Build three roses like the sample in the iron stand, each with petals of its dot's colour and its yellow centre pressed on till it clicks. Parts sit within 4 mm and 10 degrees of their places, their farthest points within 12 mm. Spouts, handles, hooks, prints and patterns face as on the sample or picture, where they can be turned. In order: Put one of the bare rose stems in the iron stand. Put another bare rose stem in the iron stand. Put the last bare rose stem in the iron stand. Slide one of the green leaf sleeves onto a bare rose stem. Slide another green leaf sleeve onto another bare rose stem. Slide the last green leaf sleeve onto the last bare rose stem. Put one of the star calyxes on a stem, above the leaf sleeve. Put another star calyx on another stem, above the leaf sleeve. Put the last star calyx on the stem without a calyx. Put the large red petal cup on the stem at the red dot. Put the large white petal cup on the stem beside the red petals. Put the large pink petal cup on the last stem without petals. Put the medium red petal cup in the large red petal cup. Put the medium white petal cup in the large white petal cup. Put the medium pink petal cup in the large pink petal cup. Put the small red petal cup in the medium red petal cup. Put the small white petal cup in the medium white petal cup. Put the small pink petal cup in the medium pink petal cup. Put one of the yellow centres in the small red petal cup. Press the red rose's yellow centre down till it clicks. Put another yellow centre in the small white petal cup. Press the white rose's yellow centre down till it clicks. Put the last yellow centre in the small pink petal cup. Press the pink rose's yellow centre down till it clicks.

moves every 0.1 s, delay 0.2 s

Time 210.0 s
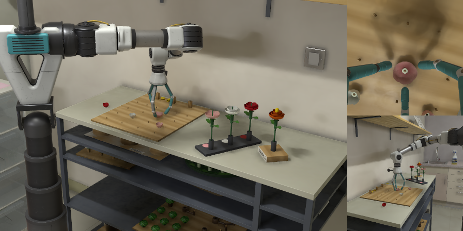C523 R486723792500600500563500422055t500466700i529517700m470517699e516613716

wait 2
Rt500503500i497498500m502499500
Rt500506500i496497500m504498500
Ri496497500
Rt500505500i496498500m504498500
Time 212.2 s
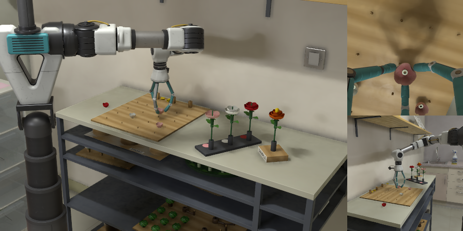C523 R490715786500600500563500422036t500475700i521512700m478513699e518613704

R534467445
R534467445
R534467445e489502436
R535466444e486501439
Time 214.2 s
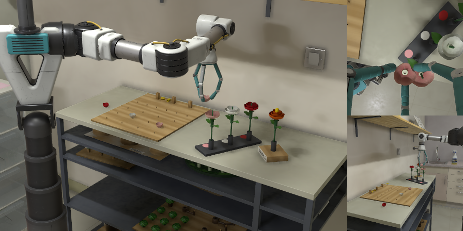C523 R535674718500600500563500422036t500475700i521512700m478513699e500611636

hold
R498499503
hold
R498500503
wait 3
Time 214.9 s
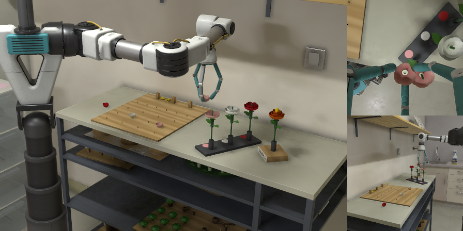C523 R535674719500600500563500422036t500475700i521512700m478513699e501611636

R502500495
R507502489
R512505480
R515507476e493507491
R515507477
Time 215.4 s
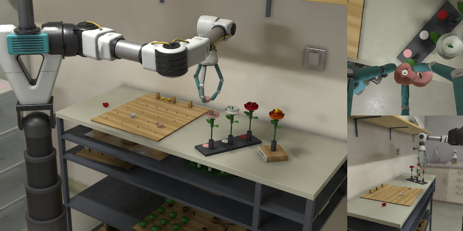C523 R538676715500600500563500422036t500475700i521512700m478513699e499611634

R513506481
R507505489
R503504495
R499504499
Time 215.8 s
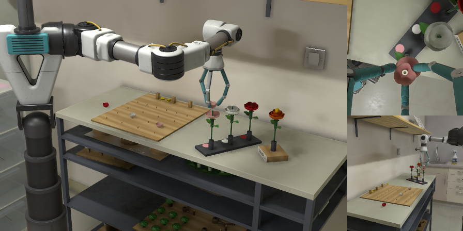C523 R542678709500600500563500422036t500475700i521512700m478513699e497612631

R499505500
R498506501
R498507501
R498511501
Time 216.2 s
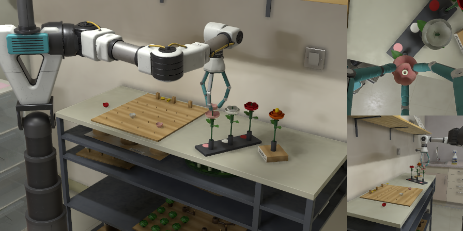C523 R543680708500600500563500422036t500475700i521512700m478513699e496613631

R498514501
R499511500
hold
R499501501
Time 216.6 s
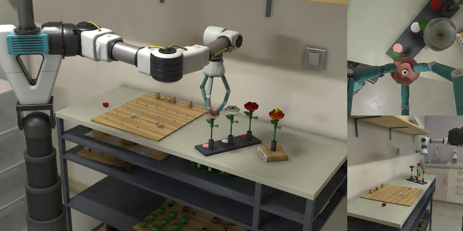C523 R542684708500600500563500422036t500475700i521512700m478513699e496614631

hold
hold
hold
R498498501t500499500i501501500
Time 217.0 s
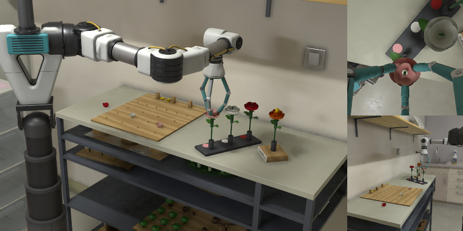C523 R543685708500600500563500422036t500475700i521512700m478513699e496614631

R498497501t500497500i503502500m497501500
Rt500494500i505503500m495503500
Rt500495500i505503500m495503500
hold
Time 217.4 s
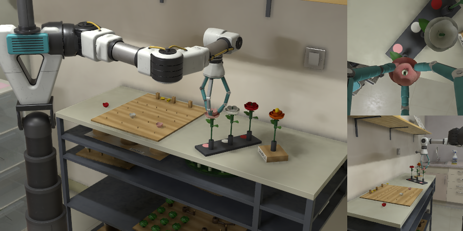C523 R542685708500600500563500422043t500472700i524514700m476514699e496614631

hold
hold
hold
hold
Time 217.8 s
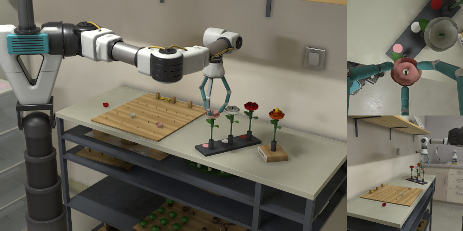C523 R542684708500600500563500422050t500469700i527516700m473516699e496614631

hold
hold
R499492501t500502500i499499500
R498486502i498499500m502499500e504500505
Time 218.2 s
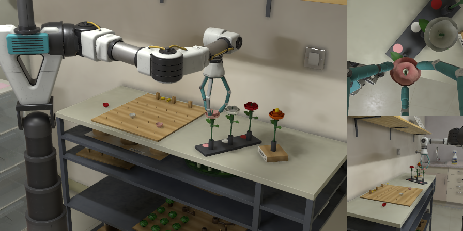C523 R542684708500600500563500422050t500469700i527516700m473516699e496614631

R493484506
R486488513t500502500m501500500
R475494524t500501500i499499500m501499500
R465499535
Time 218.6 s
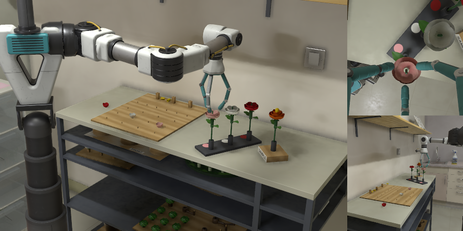C523 R541681710500600500563500422046t500471700i525515700m474515699e497614631

R456503544e517503523
R451505548
R448506550e521508532
R448506550e523505536
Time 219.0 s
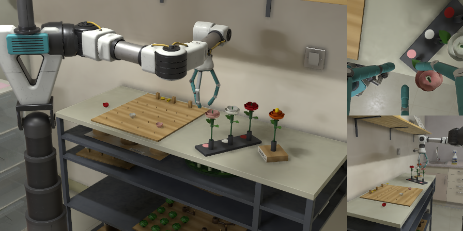C523 R526682724501600500563499422044t500472700i525514700m475514699e501613637

R448506550e524505542
R448506550e524503544
R448506550e524501550
R448507550e523499553
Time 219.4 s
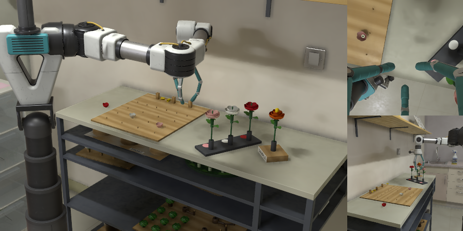C523 R512684738501600500563499422044t500472700i525514700m475514699e509615650

R449509549e521499558
R449510550e519499561
R449511549e515498567
R449512549e512496568
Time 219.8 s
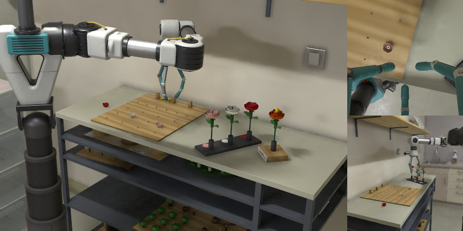C523 R493687757501600500563499422044t500472700i525514700m475514699e516614669

R449514548e507496571
R449515548
R450517548
R450518547
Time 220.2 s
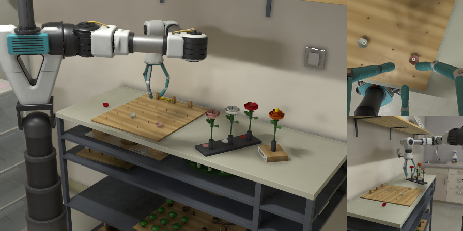C523 R478692771501600500563499422044t500472700i525514700m475514699e519613694

R450519546
R450520546
R451521546
R452522546
